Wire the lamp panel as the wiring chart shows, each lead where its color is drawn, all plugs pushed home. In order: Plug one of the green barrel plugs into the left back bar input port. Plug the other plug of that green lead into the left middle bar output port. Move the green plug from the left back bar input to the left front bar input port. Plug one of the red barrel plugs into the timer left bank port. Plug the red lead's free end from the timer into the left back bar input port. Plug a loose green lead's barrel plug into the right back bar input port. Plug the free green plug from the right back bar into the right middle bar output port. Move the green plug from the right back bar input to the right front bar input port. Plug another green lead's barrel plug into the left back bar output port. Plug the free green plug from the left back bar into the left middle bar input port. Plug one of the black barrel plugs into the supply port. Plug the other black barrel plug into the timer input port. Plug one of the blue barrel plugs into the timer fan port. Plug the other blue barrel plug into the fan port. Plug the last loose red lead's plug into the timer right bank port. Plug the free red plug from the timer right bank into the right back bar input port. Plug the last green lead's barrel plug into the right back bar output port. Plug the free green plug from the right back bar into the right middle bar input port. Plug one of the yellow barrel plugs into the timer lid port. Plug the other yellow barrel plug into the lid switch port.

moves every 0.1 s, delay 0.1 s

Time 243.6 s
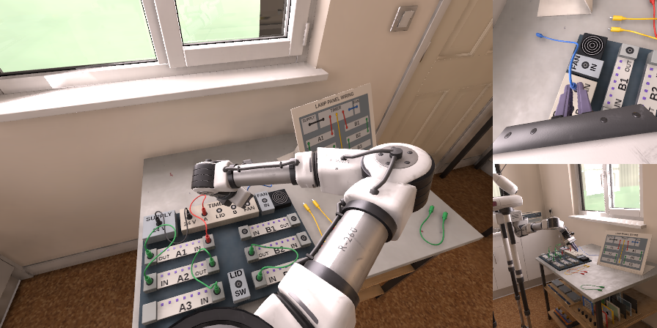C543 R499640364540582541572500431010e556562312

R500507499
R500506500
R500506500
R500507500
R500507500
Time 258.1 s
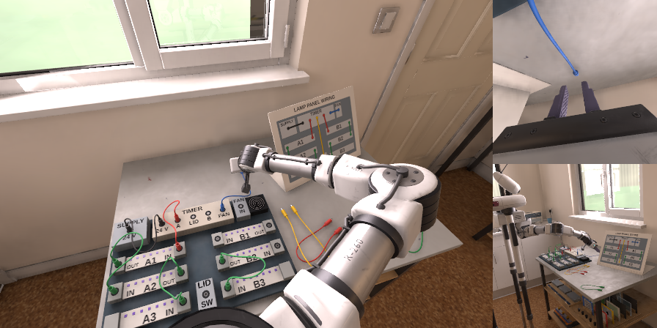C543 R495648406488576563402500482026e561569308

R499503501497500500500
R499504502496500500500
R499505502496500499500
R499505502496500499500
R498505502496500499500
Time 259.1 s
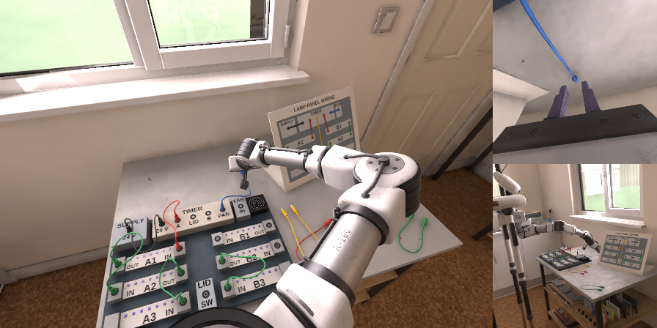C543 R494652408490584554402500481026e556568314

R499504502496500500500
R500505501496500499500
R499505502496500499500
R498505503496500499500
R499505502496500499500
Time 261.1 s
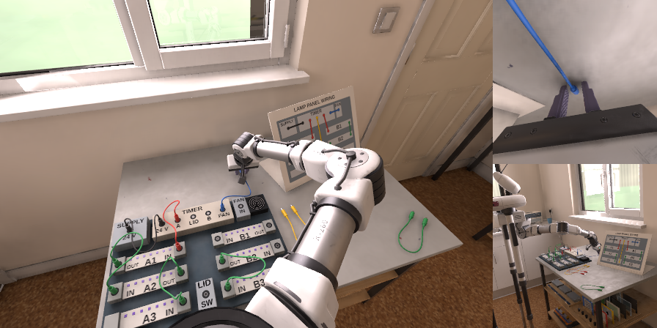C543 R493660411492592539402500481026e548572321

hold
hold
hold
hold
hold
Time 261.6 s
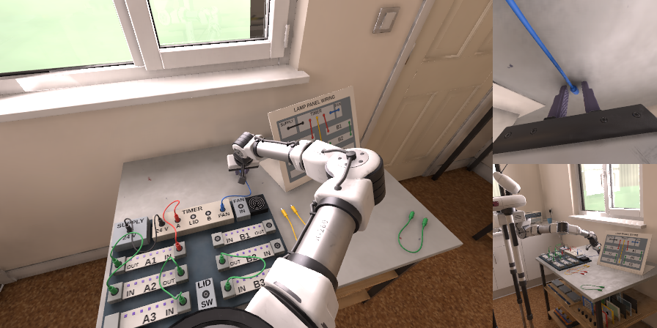C543 R493660411492592539402500481026e548572321

hold
hold
R500500498
R500500497500500500474
hold
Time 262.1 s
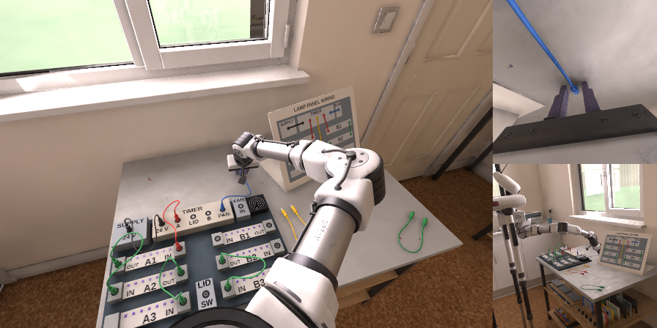C543 R493660411492592539402500481026e548572321

hold
hold
hold
hold
R500499500
R500496499
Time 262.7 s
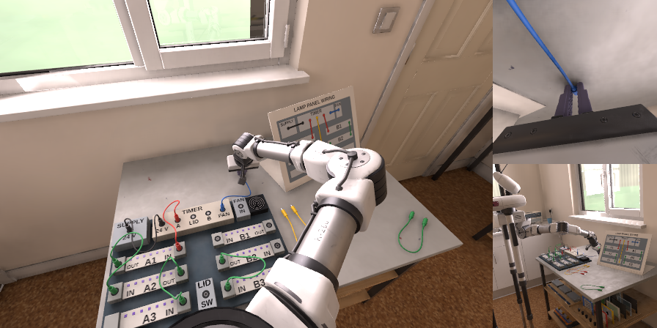C543 R493660410492592539402500481011e548572321

R501493498
R501488496498501499500
R501484494495502499500
R500479490492503498500
R501476486488504498500
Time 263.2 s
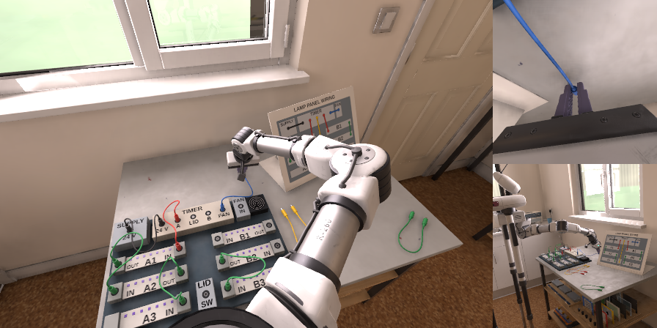C543 R493654408494593535401500483011e548569320

R501474482483506498500
R501473478478508498500e485484508
R500475473475509498500e483486509
R500477470474509498500e484492509
R500482466473509499500e487499508
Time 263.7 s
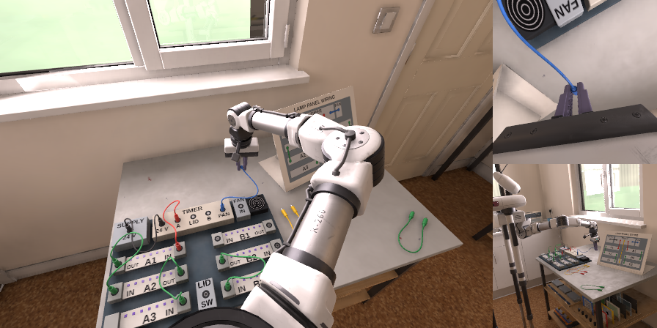C543 R493641397500600502400500496011e544561322

R500486464473510500500e489502507
R499491461473510502500e493507506
R499494459473510502500e497511504
R499498459474509503500e501514502
R499500461476508503500e503516501
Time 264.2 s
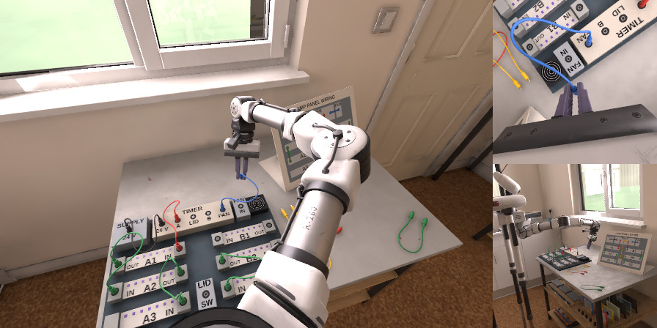C543 R493636378495591458401500513011e540563325

R499504466480507503500e506515498
R499507471483506503500e506516498
R499508478488505503500
R499509484492503502500
R499508490
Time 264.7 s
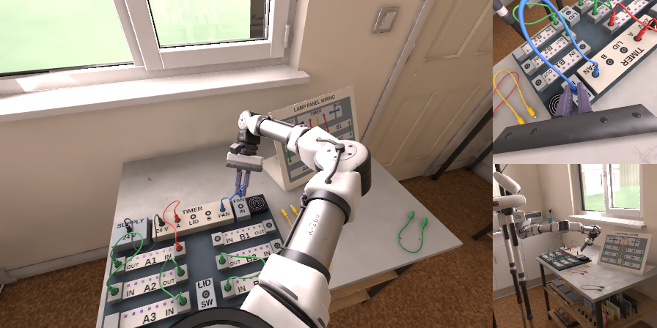C543 R493638363485574435403500523011e543570324

R500507494
R500505498
hold
R500500500
hold
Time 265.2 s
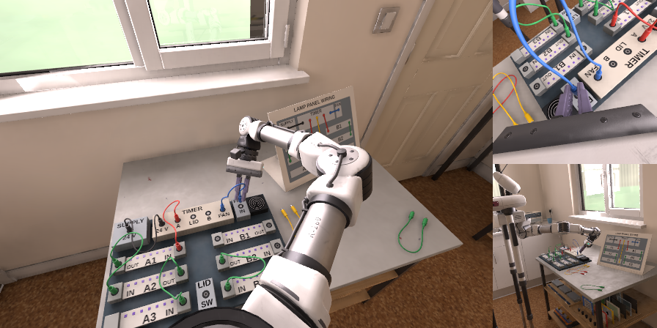C543 R493641361484573433403500523011e544572324

R500500500
R500503501
R501506501
R501507501
R501507501
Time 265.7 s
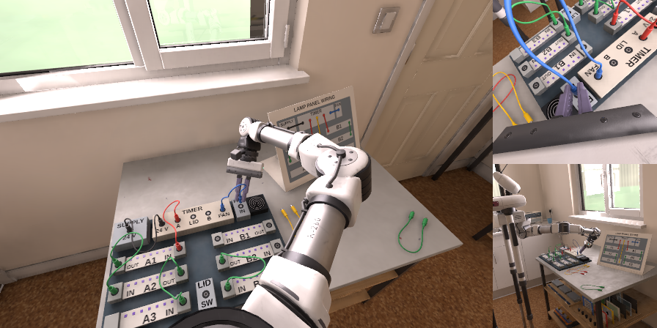C543 R493642361484573433403500523011e544573324

R500506501
R500506500e498502502
R500507500e499501500
R500507500e499502501
R500508500e500504502
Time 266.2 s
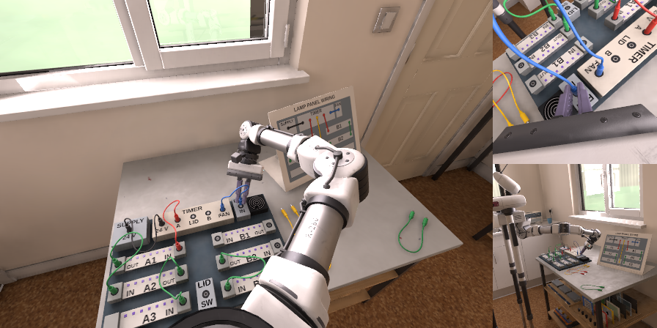C543 R493645361484573433403500523011e543574324

R500510500e499505501
R500513500e499507501
R499516500
hold
hold
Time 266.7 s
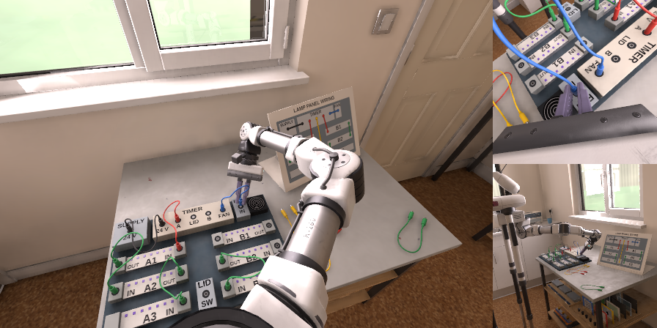C543 R493646362484572432403500523011e542576326

hold
R500509500
R500502500
R500501500
hold
hold
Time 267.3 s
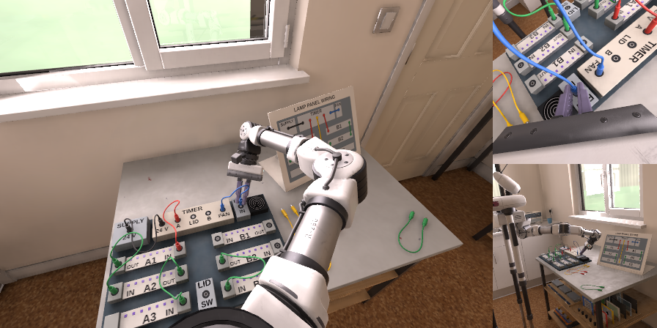C543 R493646361484572433403500523011e543576324

hold
R500502500
hold
R500503500
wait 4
R500503499
hold
R499503500
hold
R500502500
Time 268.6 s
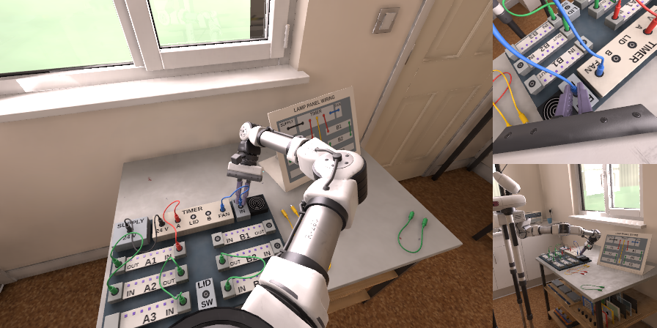C543 R493646361484572433403500523011e543576325

hold
R500503501
hold
R500503501
R500503500
R500504500
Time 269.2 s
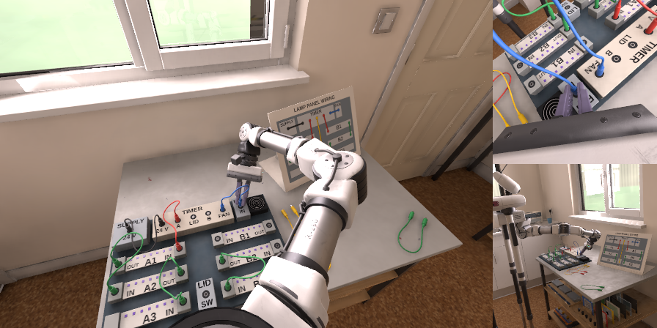C543 R493647361484572433403500523011e543576325

R500505500500500500500
R500505500
R500506500
hold
R500506500
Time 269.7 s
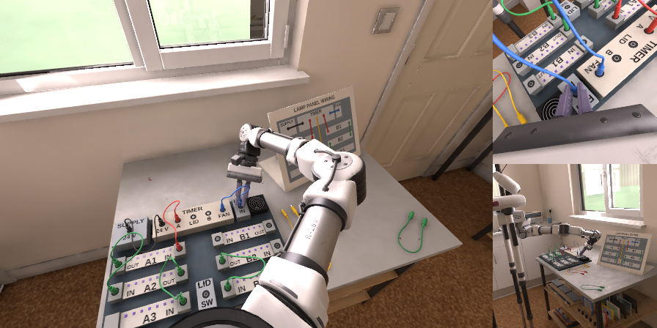C543 R493647361484572432403500523011e543577325

R500507500
R500507499500500500500
R500508499
hold
R500505499
R500506499500500500500
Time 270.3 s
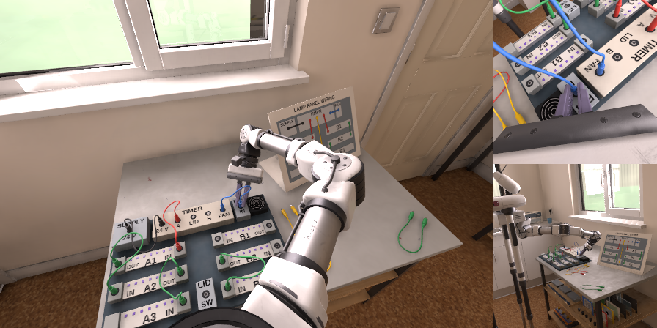C543 R493648361484572432403500523011e543578325

R500507499
hold
R500501501500500500500
hold
hold
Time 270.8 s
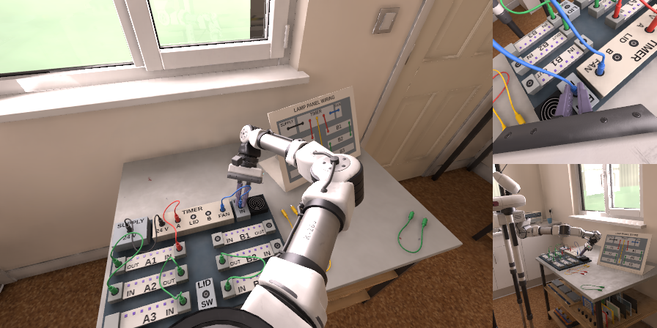C543 R493648361483571431403500523011e542578325

hold
hold
R500500500
R500499500
hold
R500498501
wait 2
R500500500
